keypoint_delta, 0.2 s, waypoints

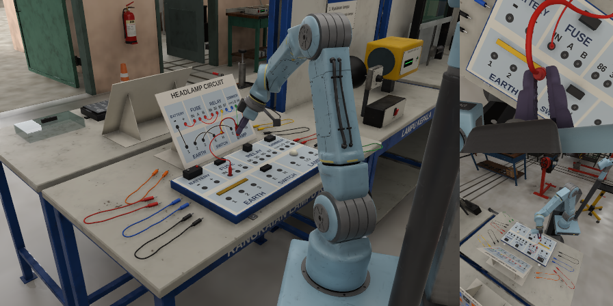R 32 484 1182, -47 88 0, 0 0 100, 10. Base. Camera 666, 0 43 90, 100 0 0

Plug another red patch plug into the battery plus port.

R471545479478487520481487499 B500500500
